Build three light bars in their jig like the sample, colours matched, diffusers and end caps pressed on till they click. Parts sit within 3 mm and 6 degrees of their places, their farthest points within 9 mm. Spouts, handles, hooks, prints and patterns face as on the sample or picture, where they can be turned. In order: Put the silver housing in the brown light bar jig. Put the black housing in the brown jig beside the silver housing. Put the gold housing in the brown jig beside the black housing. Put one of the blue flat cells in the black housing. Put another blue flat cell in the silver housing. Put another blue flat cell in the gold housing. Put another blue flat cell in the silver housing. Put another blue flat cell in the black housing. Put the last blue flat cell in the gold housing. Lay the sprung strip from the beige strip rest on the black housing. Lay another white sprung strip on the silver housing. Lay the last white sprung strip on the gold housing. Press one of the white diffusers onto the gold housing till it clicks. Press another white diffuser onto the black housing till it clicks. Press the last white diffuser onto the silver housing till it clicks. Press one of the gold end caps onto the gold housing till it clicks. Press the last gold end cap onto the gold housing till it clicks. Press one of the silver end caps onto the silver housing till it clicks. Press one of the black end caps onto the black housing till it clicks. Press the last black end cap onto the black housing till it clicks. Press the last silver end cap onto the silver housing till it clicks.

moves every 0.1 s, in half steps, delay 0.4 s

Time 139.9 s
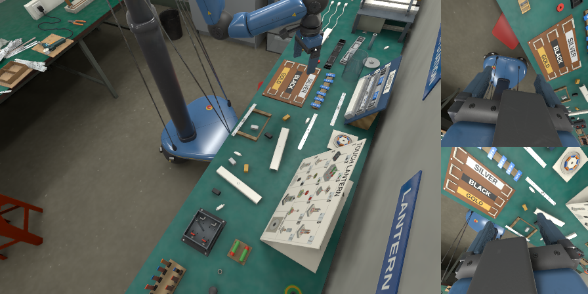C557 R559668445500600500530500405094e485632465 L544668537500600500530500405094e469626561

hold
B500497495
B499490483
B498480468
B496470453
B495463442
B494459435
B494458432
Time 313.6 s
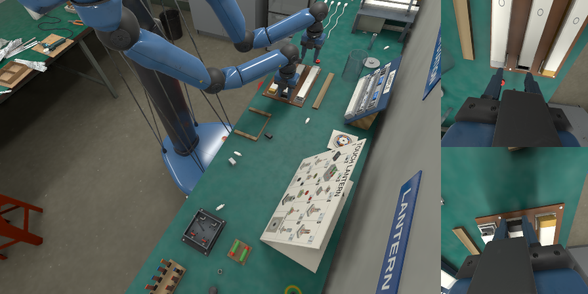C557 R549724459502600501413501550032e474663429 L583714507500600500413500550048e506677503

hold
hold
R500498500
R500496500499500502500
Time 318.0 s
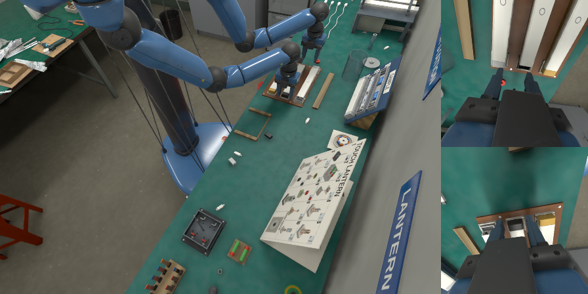C557 R549723459500600499413500550048e475663430 L583714507500600500413500550048e507677503

R430488410500514500500 L460498431500506500500
R423496401500514500500 L449500411501508498500
R422500398500514500500 L442500400500508496500
R422500398498514499500 L439500397499508497500
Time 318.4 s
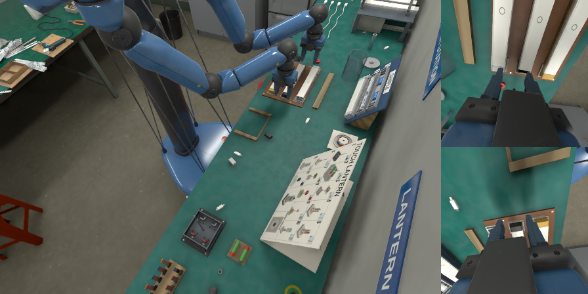C557 R544716452501600500415501552048e470667426 L581714503500600500414500551048e505678502

R420500398498514499500 L440500395498508499500
R422500398499516497500 L440502395496508499500
R422500398499516497500 L438502394498508499500
R422500398498514499500 L439500392497508501500
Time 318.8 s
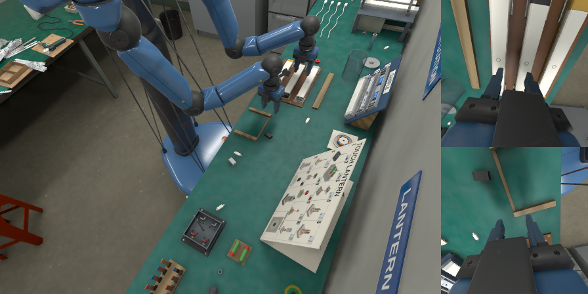C557 R527715431502600500421501561048e453677416 L570714483502600500417501555048e496681498

R422502398498514499500 L439500392497510501500
R422502398498514499500 L440500395499510502500
R423500401498514499500 L440500395499508502500
R430500410498514499500 L438500394499508504500
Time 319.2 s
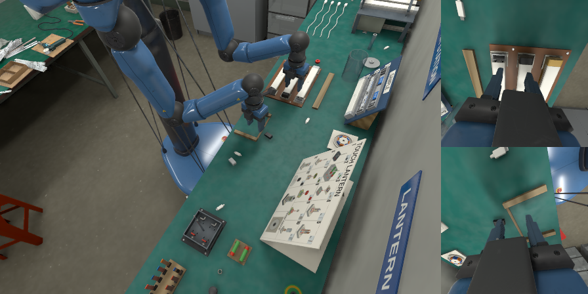C557 R510715409504600499428503570048e434682408 L556715460503600500420502561048e488682496

R440500423497510501500 L438502394500508504500
R457500445497508501500 L441502398501508503500
R474500466 L447506404501508503500
R489500483 L457516419499506502500
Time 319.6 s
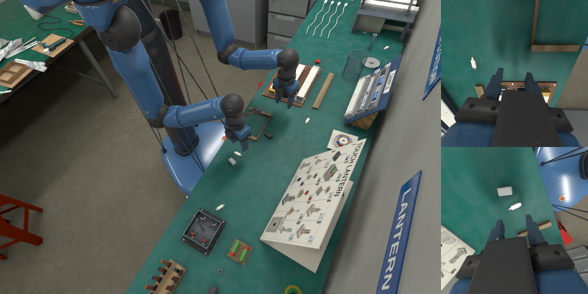C557 R493714387505600499436504577048e419683409 L543715437502600499425502566048e487681491

L465524435497504501500
L480528462
R499500502 L492526486500502500500
L499516497
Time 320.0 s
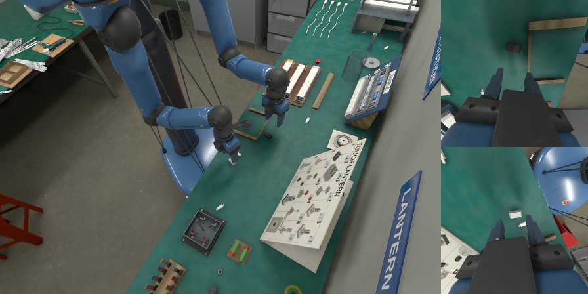C557 R485714377505600498440505580048e415683411 L531716417500600501428499570048e489679481

hold
hold
R498516499501500503500 L500508500
R498530499502500505500 L500518500
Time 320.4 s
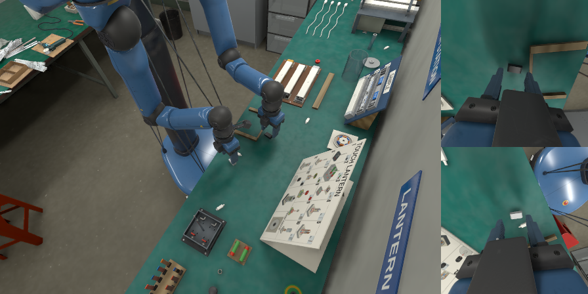C557 R485714376505600497440505580048e415683411 L526722408500600501430499571048e489678477

R497534501504502506500 L500520500
R499532502504502506500 L500518500498500499476
R500520500 L500510500
hold
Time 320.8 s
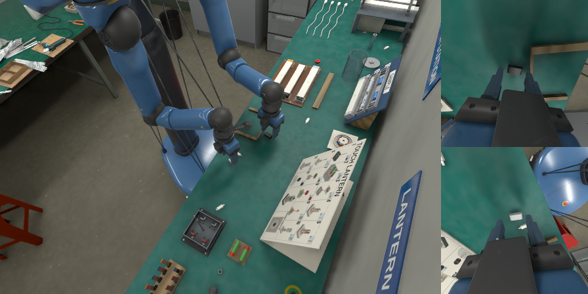C557 R485717376503600498440504580048e415683411 L526724408500600501430500572048e489678477

L500500500
L500500500
hold
hold
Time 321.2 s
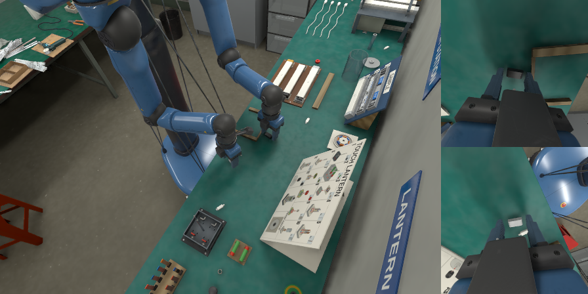C557 R485722377500600500441500580048e415683411 L526727408500600500430500572047e488679478

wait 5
L500498500
L500488500
L502472501
L504456506
L508446518
L522452547498496499500
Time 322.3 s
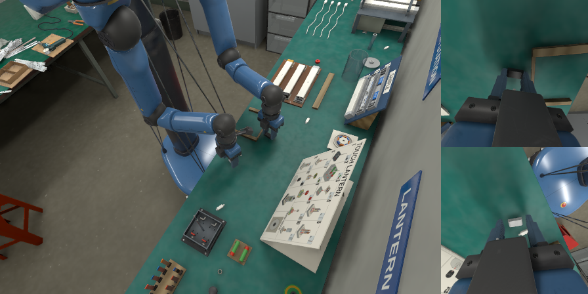C557 R485722377500600500440500580048e415683411 L526727408500600500430500572032e488679478

L539466575496494499500
L550482597497492497500
L555494605497492497500
L556500610500492496500
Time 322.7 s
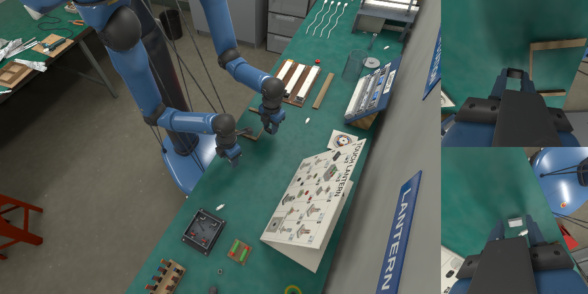C557 R485722377500600500440500580048e415683411 L527718410500600500430501572032e489679478

L556502610501490496500
L556502610501490496500
L558500611501492496500
L558500611503492497500
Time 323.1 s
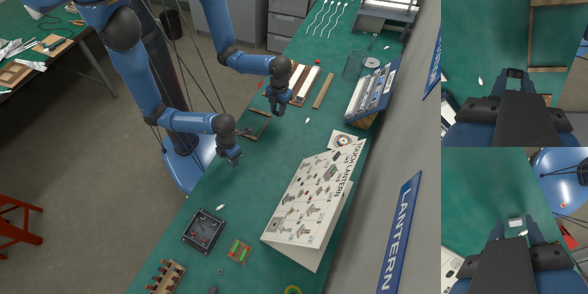C557 R485722377500600500440500580048e415683411 L538713430502600496426504568032e487681488

L556500610503492499500
L555502612503492499500
L557502612504490500500
L558500611504490501500
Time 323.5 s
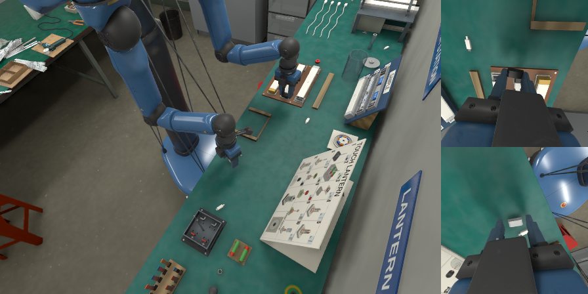C557 R484722377500600500441500580048e415683411 L550713454505600496422506562032e484682496

L556500610504492501500
L553502607503492503500
L551504601502492505500
L544510586502494505500
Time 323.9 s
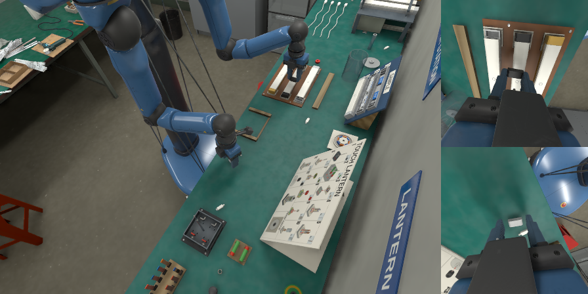C557 R484722377500600500440500580048e415683411 L562713478505600498418505557032e487682499

L534518567502494505500
L519524540
L509522516
L501514503
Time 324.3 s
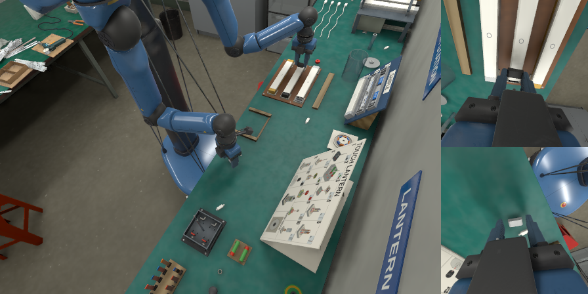C557 R485722377500600500440500580048e415683411 L573713501502600499415502552032e497680502

hold
hold
hold
L500504500
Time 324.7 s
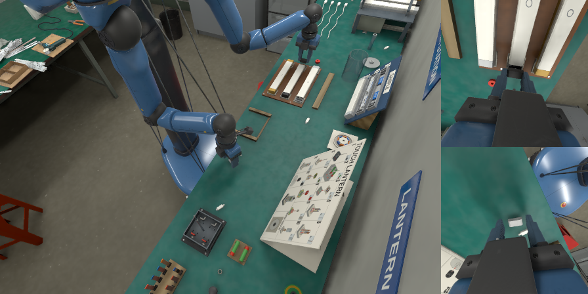C557 R485722377500600500440500580048e415683411 L578718511500600500413500550032e501679504

L500508500
L499510497
L499510497
L499510497
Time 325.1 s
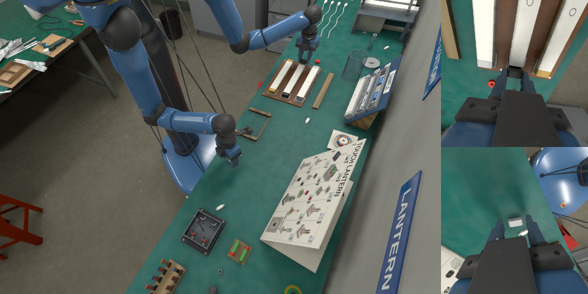C557 R485722377500600500440500580048e415683411 L578719511500600500413500550032e501679504

L500512500
L500512500
L500512500
L498514499
